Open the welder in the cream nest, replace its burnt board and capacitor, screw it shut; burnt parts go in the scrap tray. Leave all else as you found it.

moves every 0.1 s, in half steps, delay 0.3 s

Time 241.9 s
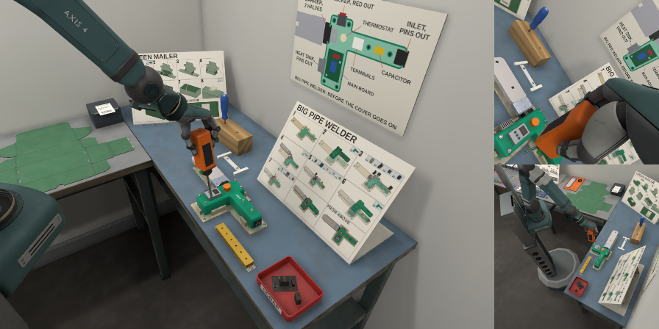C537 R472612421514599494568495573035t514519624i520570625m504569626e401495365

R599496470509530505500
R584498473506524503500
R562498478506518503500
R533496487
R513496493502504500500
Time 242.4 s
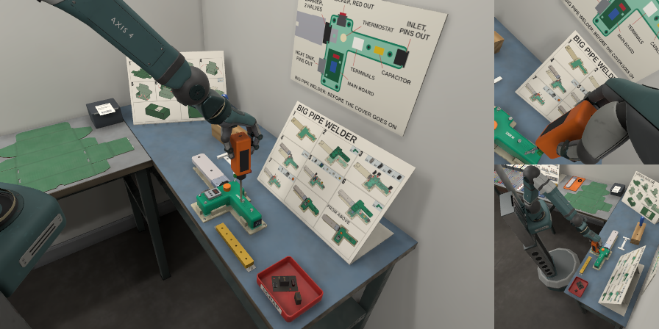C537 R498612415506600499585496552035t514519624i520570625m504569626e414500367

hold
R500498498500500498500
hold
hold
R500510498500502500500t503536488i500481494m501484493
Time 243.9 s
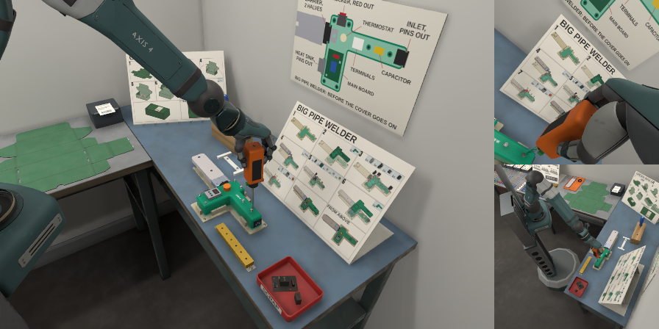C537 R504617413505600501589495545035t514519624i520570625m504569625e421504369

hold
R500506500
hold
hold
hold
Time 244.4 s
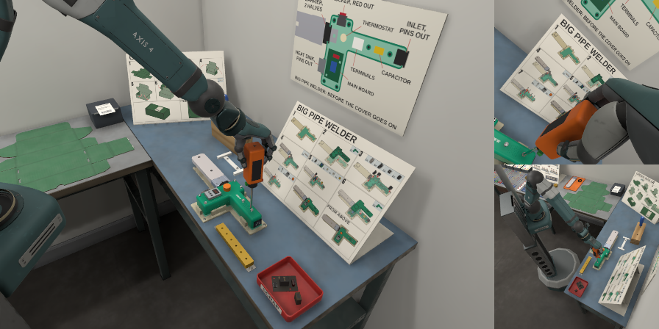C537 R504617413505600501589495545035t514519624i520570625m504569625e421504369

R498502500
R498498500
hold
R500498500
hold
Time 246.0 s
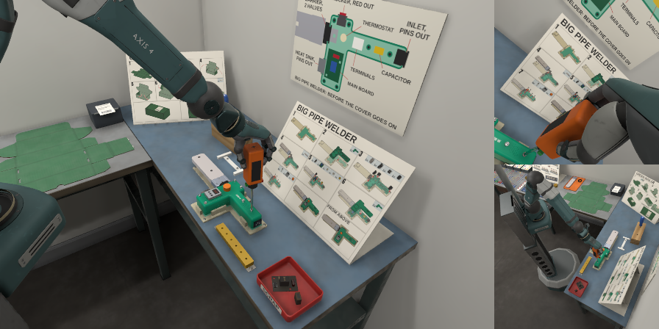C537 R504618413505600501589495545035t515519624i520570625m504569625e422505369

hold
R500516500
hold
hold
hold
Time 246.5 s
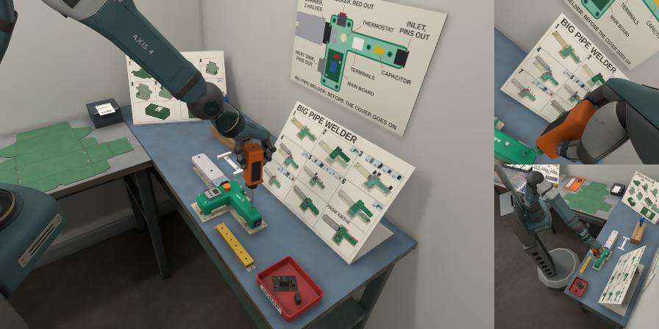C537 R504618413505600501589495545035t515519624i520570625m504569625e422505369

hold
R498512500
hold
hold
R498510498
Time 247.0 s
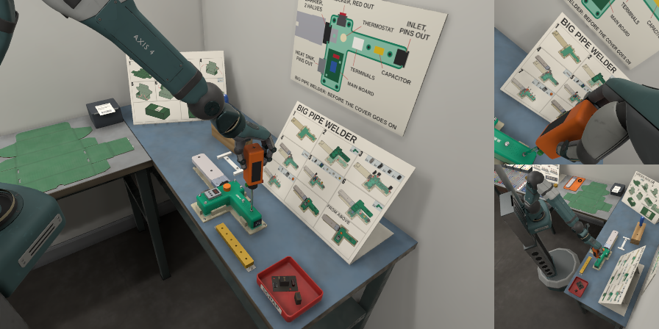C537 R504619413505600501589495545035t515519624i520570625m504569625e422505369

R500508498
R500506500
hold
R498506500500500500500
hold
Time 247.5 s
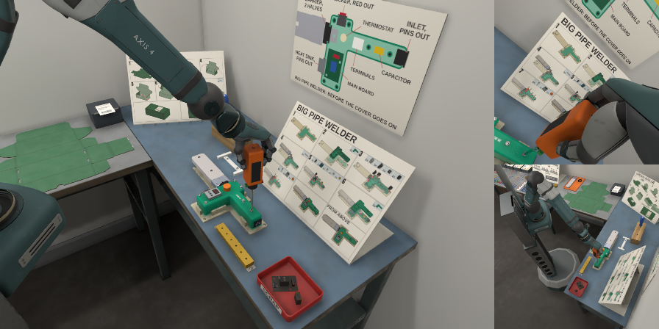C537 R504619413505600501589495545035t515519624i520570625m504569625e422505369

hold
hold
hold
hold
hold
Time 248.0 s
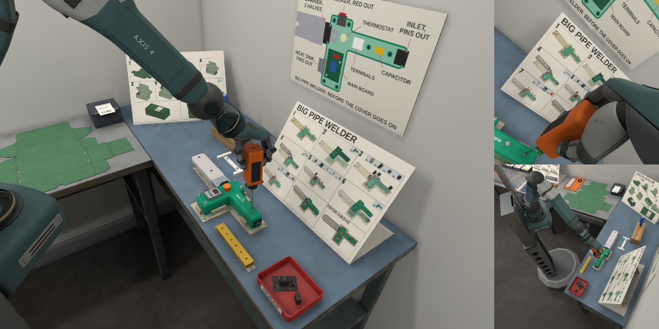C537 R504619413505600501589495545035t515519624i520570625m504569625e422505369

R500504500
hold
hold
hold
hold
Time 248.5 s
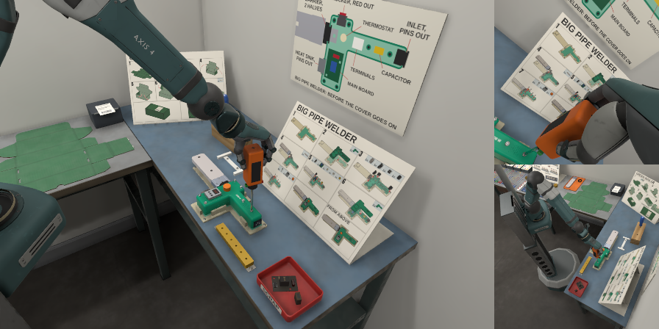C537 R504619413505600501589495545035t515519624i520570625m504569625e422505369

hold
hold
hold
hold
R500504498
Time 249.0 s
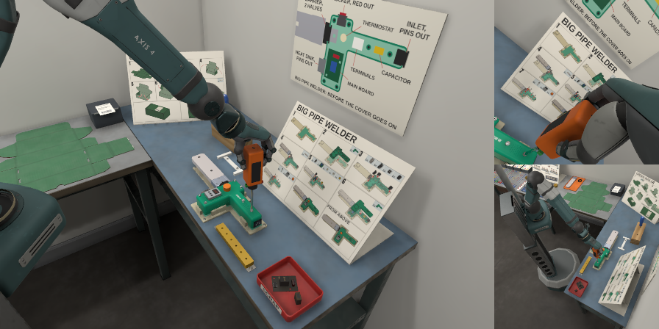C537 R504619413505600501589495545035t515519624i520570625m504569625e422505369

hold
hold
R500504500
Rt505536489i500482495
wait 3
Rt509536488
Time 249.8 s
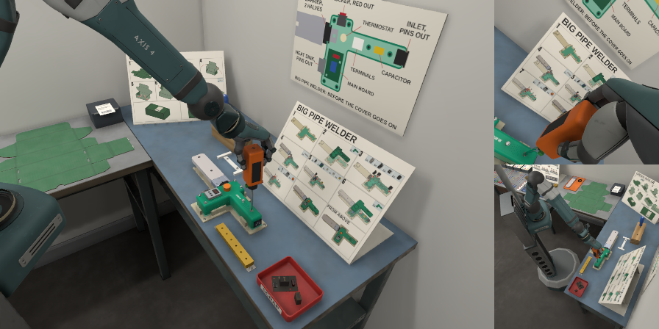C537 R504619413505600501589495545035t513519624i520569625m505569625e422505369

R502504496
Rt512536488
hold
R502500496
R504498496t513537488
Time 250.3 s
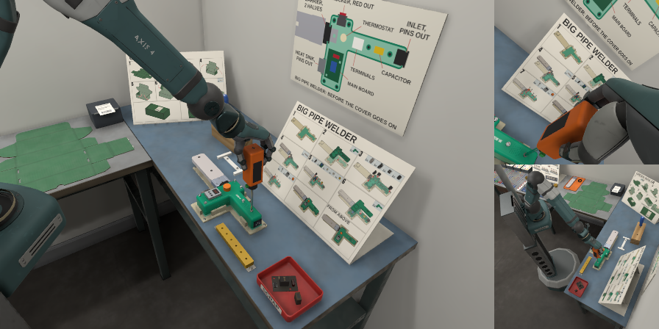C537 R504619414505600501589495546035t510519624i521569625m505570625e422505369

hold
R503498494
hold
hold
hold
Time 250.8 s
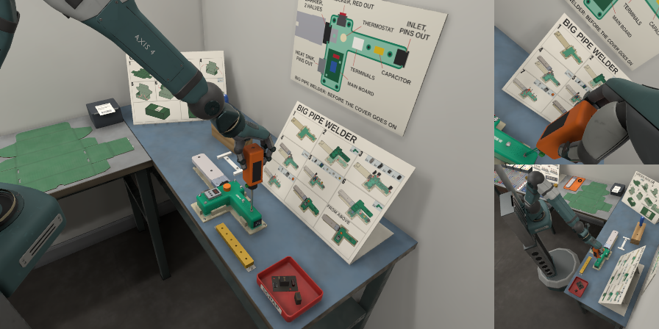C537 R504619414505600501589495546036t513518624i521569625m505569625e422505369

hold
R500498498498498498500
R500496500496494498500
R498496502496494498500
R498496502496494496500
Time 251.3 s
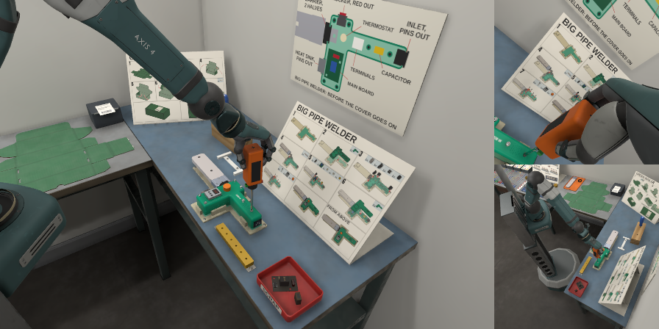C537 R504619413505600501589495546036t516518624i521569625m505569625e422505369

R498496500496494496500
R498496500496494496500
R500494500
R500492500498496498500
R500492500498496498500
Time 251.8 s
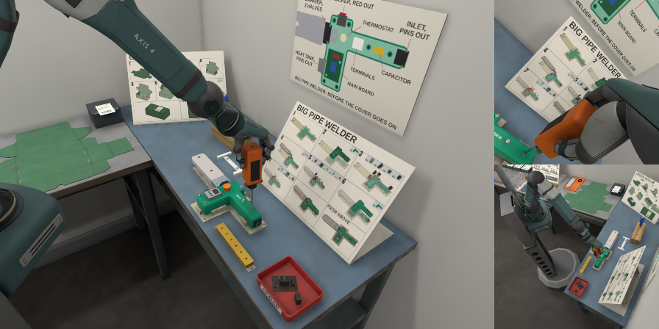C537 R503619414507600497586496551035t518518624i521570625m505568625e421505369

R498492500498496498500
R496492498498498498500t502537488i499481494m500486495
R491494495
hold
hold
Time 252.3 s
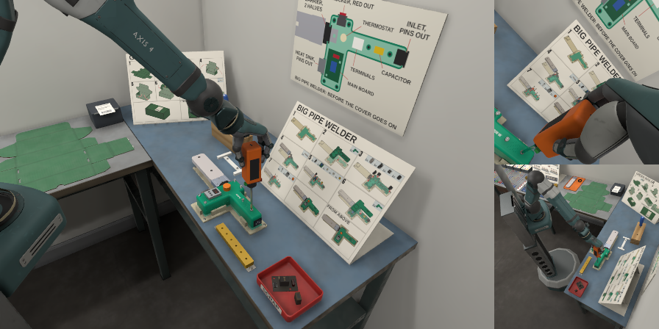C537 R503618415508600495583496555035t520518624i521570625m505568625e421504370

Rt501536488
hold
R500496498498500500500
R502496502498498498500t500536488
R504496504498496498500
R504498504496496498500
R500498502496494498500
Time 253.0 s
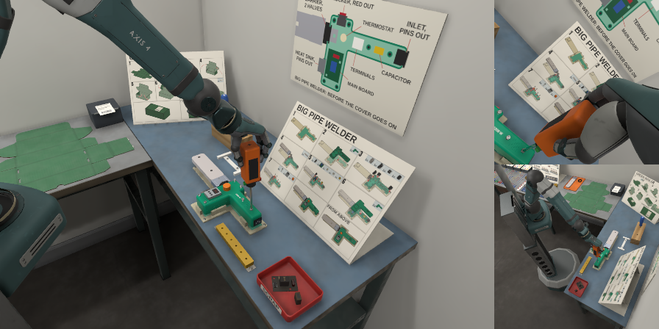C537 R502618414509599495583495556035t519519624i520570625m504568626e420504369

R498498502496494498500t499536488
R496498502496494498500
R494498499
R492498497
R494496497
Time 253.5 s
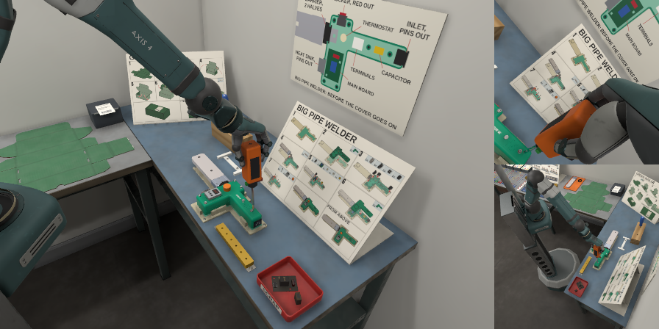C537 R502617415511599492580496560035t518519624i520570625m504568626e420504370

hold
hold
hold
R498478502t499535488m501485493
R497462506502502500500
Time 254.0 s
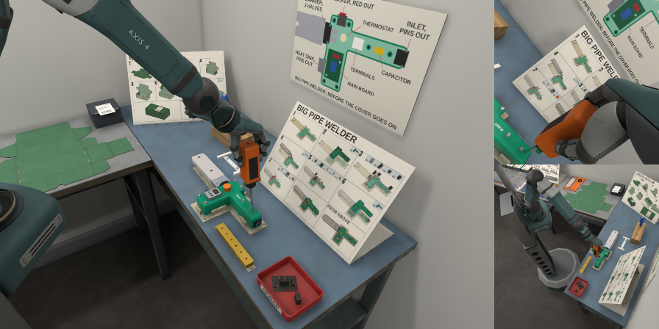C537 R501617415512599491579496561035t517519624i520570625m504569626e419504369

R492466519508508503500
R487484531513512509500
R487494533513512509500
R489496527511510507500
R491496515
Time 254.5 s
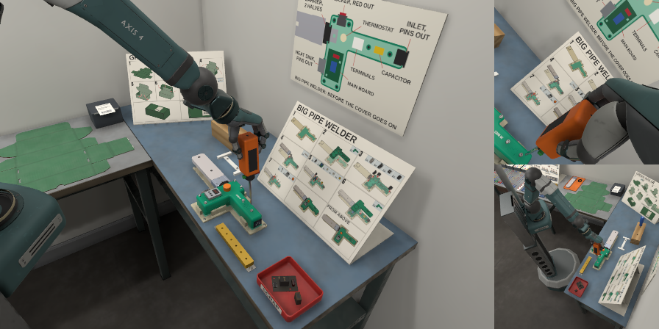C537 R500612417510599495581495558035t514519624i520570625m505569625e417502368

hold
hold
hold
R498510500502502502500
R496522500504506502500
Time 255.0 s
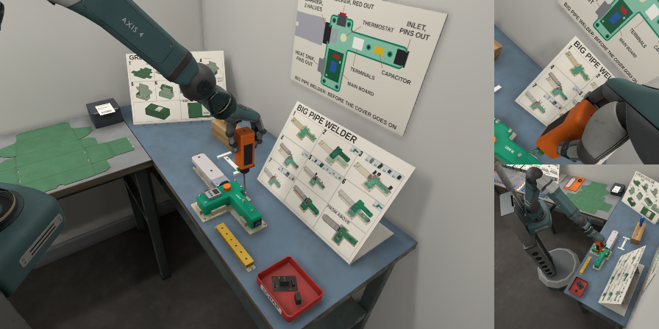C537 R498612422505600500584495553035t514519624i520570625m505569626e416502370

R496524500504504502500
R498518500
R498512500t503535488
R498512500
hold
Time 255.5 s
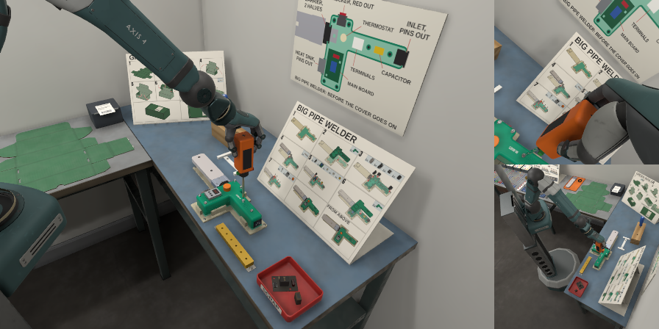C537 R497616423504600503586495551035t514519624i520570625m505570625e418503371

hold
R498508498
R498512498
R498514498
Rt504536489i500482495m500484494
R498514500
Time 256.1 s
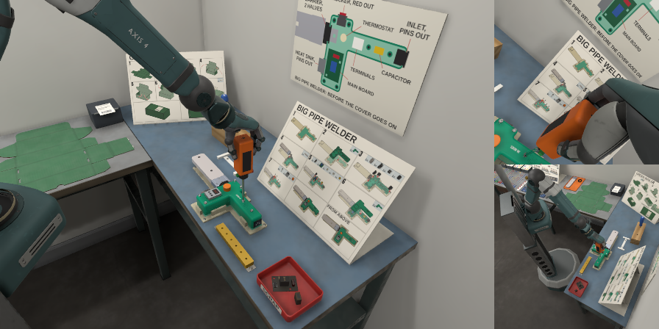C537 R497618423505600503586494551035t514519624i520570625m505569625e419504372

hold
R498516498
hold
R498516498
hold
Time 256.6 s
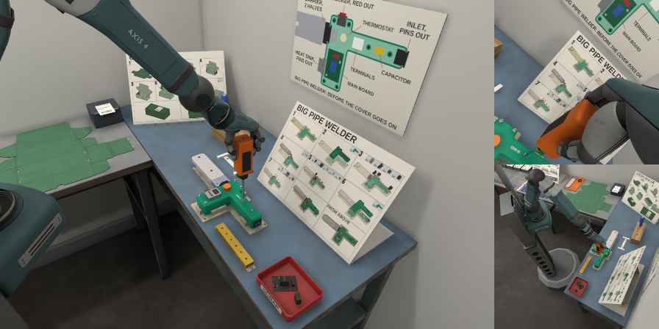C537 R497618423505600503586494551035t514519624i520570625m505569625e419504372

R498518500t505536488
hold
hold
hold
hold
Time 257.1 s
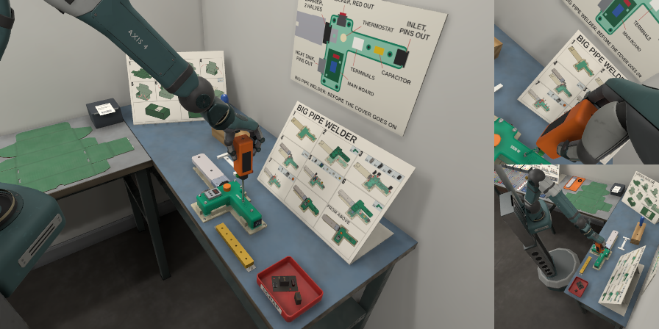C537 R497618423505600503586494551035t515519624i520570625m505569625e419504372

hold
R500514498
hold
R498512500
R498510500
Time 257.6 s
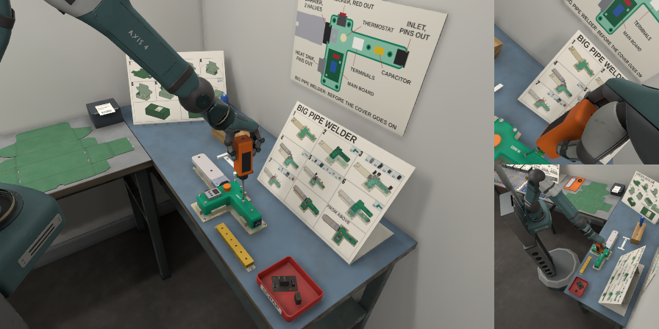C537 R497618423505600503586494551035t515519624i520570625m505569625e419504372

hold
R500508498
hold
R500506500
hold
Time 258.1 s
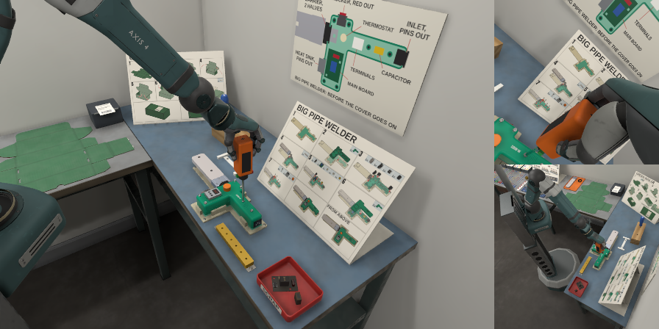C537 R497619423505600503586494551035t515519624i520570625m505569625e419504372

hold
hold
hold
hold
hold
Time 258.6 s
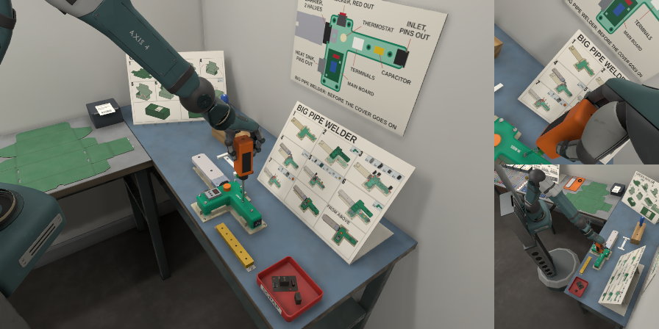C537 R497619423505600503586495551035t515519624i520570625m505569625e419504372

hold
hold
hold
hold
hold
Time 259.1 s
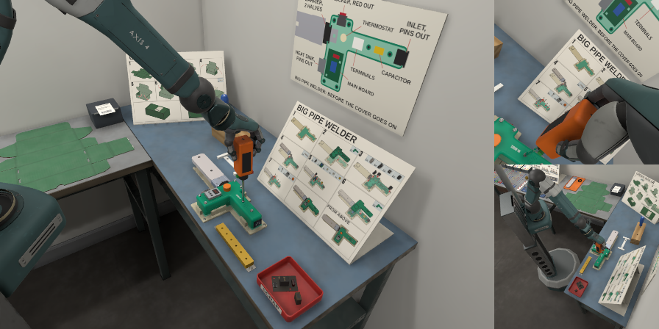C537 R497619423505600503586495551035t515519624i520570625m505569625e419504372

hold
hold
hold
hold
hold
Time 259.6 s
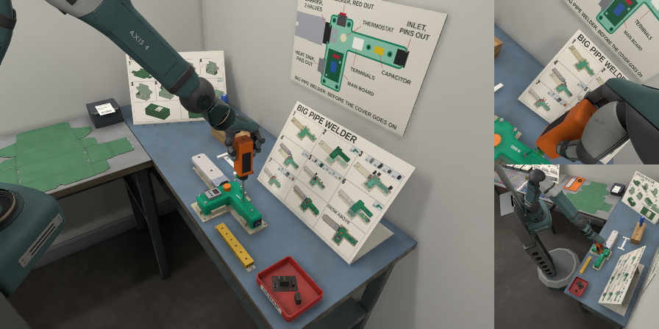C537 R497619423505600503586495551035t515519624i520570625m505569625e419504372

hold
hold
hold
R500504498
hold
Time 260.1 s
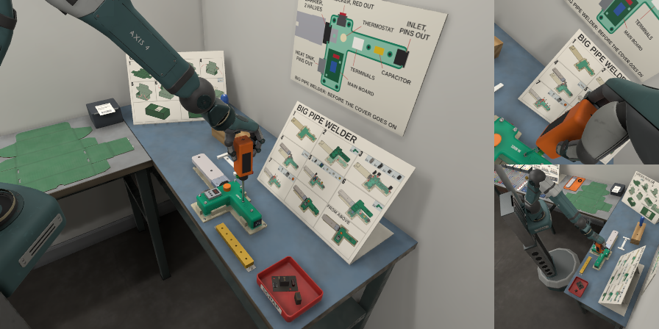C537 R497619423505600503586495551035t515519624i520570625m505569625e419504372

hold
hold
hold
hold
hold
Rt509535489
